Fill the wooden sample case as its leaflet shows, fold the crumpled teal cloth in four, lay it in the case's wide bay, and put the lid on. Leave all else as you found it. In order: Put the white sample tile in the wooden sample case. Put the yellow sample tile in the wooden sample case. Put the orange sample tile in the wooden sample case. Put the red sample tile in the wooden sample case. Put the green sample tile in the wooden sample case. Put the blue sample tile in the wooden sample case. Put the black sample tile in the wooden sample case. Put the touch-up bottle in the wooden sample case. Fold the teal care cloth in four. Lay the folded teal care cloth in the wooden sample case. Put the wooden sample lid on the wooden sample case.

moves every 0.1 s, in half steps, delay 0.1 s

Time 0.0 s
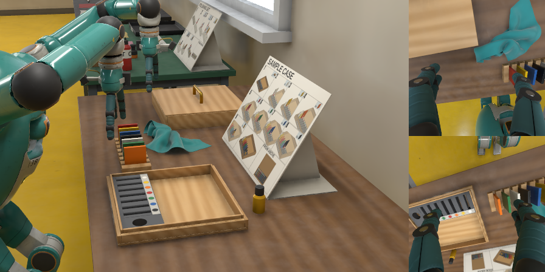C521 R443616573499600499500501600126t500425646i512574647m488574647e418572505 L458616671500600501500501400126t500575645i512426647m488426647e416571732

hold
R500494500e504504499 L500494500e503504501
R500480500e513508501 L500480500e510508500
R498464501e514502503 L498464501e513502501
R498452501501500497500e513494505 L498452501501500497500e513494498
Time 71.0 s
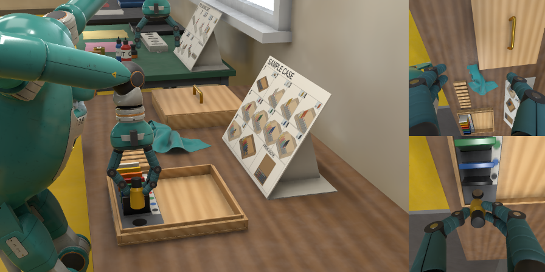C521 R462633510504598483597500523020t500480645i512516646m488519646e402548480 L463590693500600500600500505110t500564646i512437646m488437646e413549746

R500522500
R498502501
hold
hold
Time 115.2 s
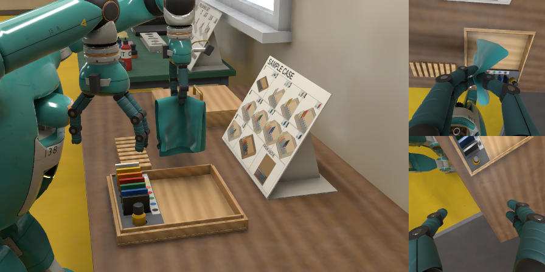C521 R455590481500600500597500476109t500436645i512563647m488563646e401550433 L485598566500600501522501403000t500507645i512495646m488494646e469547639

hold
hold
hold
hold
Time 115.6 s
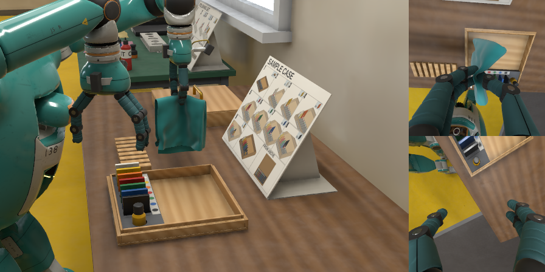C521 R455590482500600500597500476109t500436645i512563647m488563646e401550433 L485598567500600500522500403000t500507645i512495646m488494646e469547640

hold
hold
hold
hold
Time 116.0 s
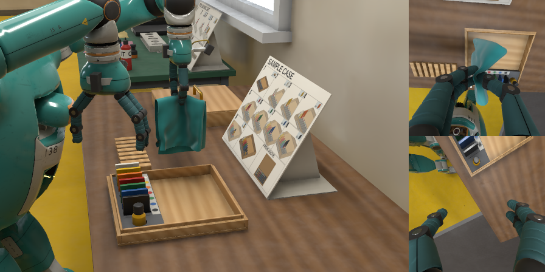C521 R455590482500600500597500476109t500436645i512563647m488563646e401550433 L485598567500600500522500403000t500507645i512495646m488494646e469547640

hold
hold
hold
hold
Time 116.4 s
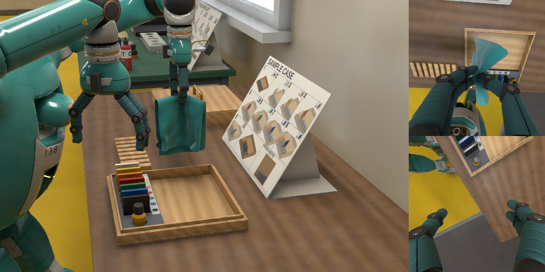C521 R455590482500600500597500476109t500436645i512563647m488563646e401550433 L485598567500600500522500403000t500507645i512495646m488494646e469547640

hold
hold
hold
hold
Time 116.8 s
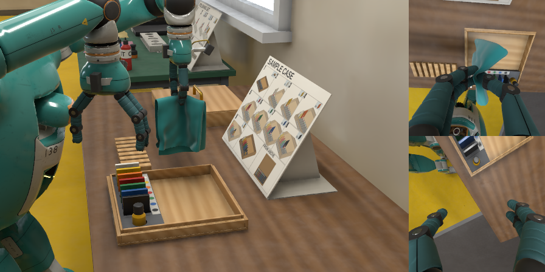C521 R455590482500600500597500476109t500436645i512563647m488563646e401550433 L485598567500600500522500403000t500507645i512495646m488494646e469547640

hold
hold
hold
L502542503
